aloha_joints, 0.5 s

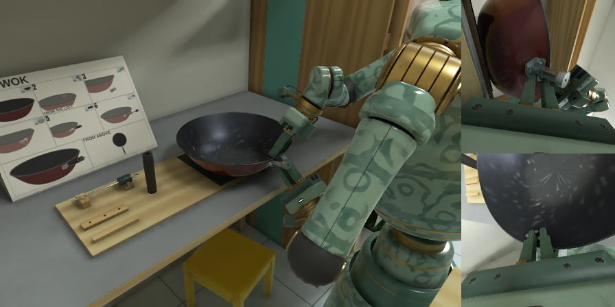R joints 58 1 -77 116 66 -114 -48, 363 134 99, 36 42 -84, 9 -91 -41, 9. L joints 22 40 -89 103 31 107 -11, 343 137 76, 80 -21 56, -58 -4 82, 12. Torso joints 287. Base. Camera 24 830 537, 49 -71 -50, -82 -57 1
[0.388, 0.705, -1.557, 1.790, 0.540, 1.874, -0.183, 0.11, 1.010, 0.018, -1.337, 2.021, 1.159, -1.994, -0.839, 0.08, 0.287, 0.000, 0.000, 0.000]

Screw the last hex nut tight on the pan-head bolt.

[0.437, 0.709, -1.620, 1.796, 0.539, 1.926, -0.019, 0.00, 1.012, 0.017, -1.336, 2.023, 1.163, -1.998, -0.836, 0.06, 0.286, 0.000, 0.000, 0.000]
